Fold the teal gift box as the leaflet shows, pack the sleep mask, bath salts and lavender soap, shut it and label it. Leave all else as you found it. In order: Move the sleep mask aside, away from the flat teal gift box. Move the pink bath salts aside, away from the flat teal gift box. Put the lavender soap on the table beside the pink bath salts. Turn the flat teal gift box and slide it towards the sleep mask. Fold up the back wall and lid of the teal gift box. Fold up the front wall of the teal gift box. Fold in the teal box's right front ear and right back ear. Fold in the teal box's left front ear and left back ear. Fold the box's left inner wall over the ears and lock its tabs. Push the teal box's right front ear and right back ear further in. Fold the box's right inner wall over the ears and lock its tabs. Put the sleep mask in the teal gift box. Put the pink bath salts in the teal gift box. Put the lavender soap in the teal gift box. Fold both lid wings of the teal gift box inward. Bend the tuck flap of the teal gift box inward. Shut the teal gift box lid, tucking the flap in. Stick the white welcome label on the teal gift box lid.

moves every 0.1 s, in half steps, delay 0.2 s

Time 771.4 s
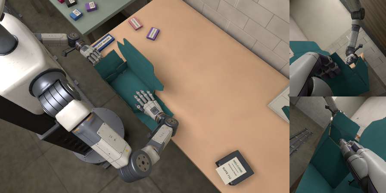C567 R480781347471587540446451568028t553605574i527643596m504653602r483644597l459624582e477698264 L412763407556564447454577544055t515488624i521418625m504418626r488417621l473416609e305721427

Rl501499502 L512498491500502500500m501499500
Rt498498503 L519498483500504500500
Rl500499502 L525498477500508500500m501499499
Rt497499503l500498503 L531498474500510500500
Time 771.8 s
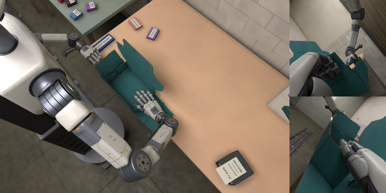C567 R480781347471587540445451568028t552605574i527643596m504653602r483644597l460623584e477698264 L413763405556564447454577545055t515488624i521418625m504418626r488417621l473416609e305721427

L533498476500510500500e530516500
L527498480m500500501e526514498
Rl499500501 L519500487500504502500e518510499
Rt499499503 L512502493m500501500
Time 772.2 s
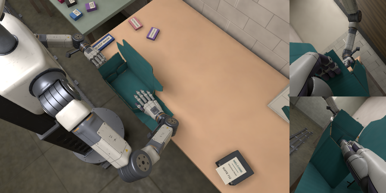C567 R481780347471587540446451568027t549606574i527643596m504653602r483644597l461622586e477698264 L419763401553564444457577547055t515488624i521418625m504417625r488417621l473416609e311723428

Rl499501499
Rl500499501
Rt500498504l500500499
Rt501497504
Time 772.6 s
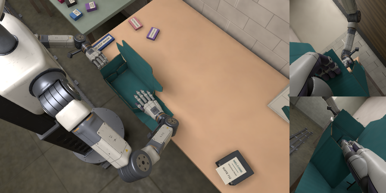C567 R481780347471587540446451568027t549606574i527643596m504653602r483644597l460623586e477698264 L420763399552564443457577548055t515488624i521419625m504418625r488417621l473416609e313725428

Rt502497504
Rt502496504
Rt501497504l500500501
Rt499498504l500499501 Lm500499501
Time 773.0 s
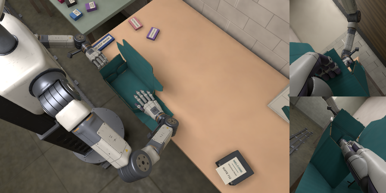C567 R480781347471587540446451568027t551605574i527643596m504653602r483644597l460622585e477698264 L420763399552564443457577548055t515488624i521419625m504419625r488417621l473416609e313725428

Rt498499504l500499501
Rt498499503l500500499 L502500500500502500500
Rt500497503l500501500 L506500498m499500500
Rl500500501 L512498493
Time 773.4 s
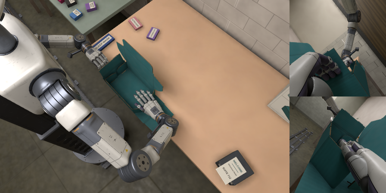C567 R480780347471587540446450568028t552605574i527643596m504653602r483644597l460622586e477698264 L420763399552564443457577548055t515488624i521419625m504418626r488417621l473416609e313725428

Rt500497504l500499501 L521494485502498502500
Rt502497504l500498502 L531490476504498504500m500499500
R500518498498500498500l500496504 L538490470509500510500
R500520496496500500500t501498503l500500499 L544492467517500517500m501500500
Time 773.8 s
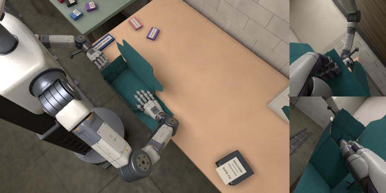C567 R481780347471587540446451568028t550605574i527643596m504653602r483644597l460623586e477698264 L422762398551565444457576548055t515488624i521419625m503418626r488417621l473416609e314725428

R498524496494500504500t500499503l499502497 L548500469530500526500i500498500
R496526496490500507500l499503495 L549508473540500536500i500496500m500497501e556486565
R496528494488500509500t501498502l499502496 L541518480547500541500i500498500m500495501e568488560
R496528492488500509500t502497503l499502496 L531526488547500541500i500499500
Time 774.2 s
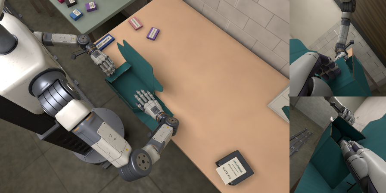C567 R480780347469587538447450569027t549606574i527643596m504653602r483644597l461621588e477698265 L430761392542578453448563558053t515488624i521419625m504421624r488417621l473416609e319725433

R496530492490500509500t501498503l499501497 L520536497544500537500i500501500m500497501
R496530494490500507500l498500497 L510540505538502532500
R496530498490500505500l499497501 L505542512529504524500
R498530498l498499498 L501540514521506519500m499501500
